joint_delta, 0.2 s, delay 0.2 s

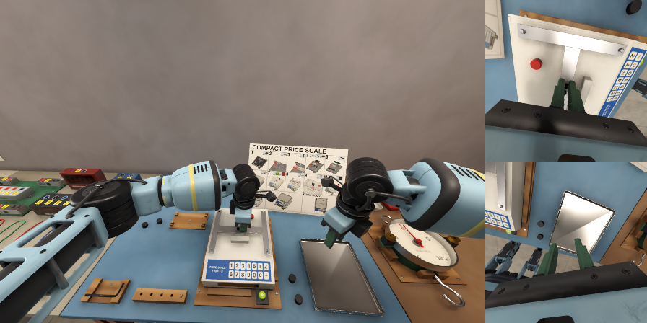R joints 98 55 -88 122 -92 90 -144, 379 -237 185, 1 0 -100, 51 -86 0, 33. L joints 89 11 -90 82 80 -86 -23, 467 8 102, -1 0 -100, -100 6 1, 8. Torso joints 507. Base. Camera 116 3 602, 84 3 -55, 3 -100 0

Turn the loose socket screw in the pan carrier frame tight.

R500500500500500500500499 L512504482510512512202506 B500500500
